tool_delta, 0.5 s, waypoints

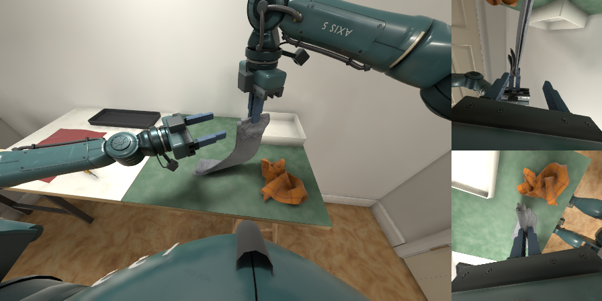R 73 211 344, 0 100 1, 41 1 -91, 7. L -29 229 331, 89 0 45, -44 -12 89, 70. Base. Camera 1176, 0 70 72, 100 0 0

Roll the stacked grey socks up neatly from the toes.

R527496475500500502499 L496479520498494469500 B500500500
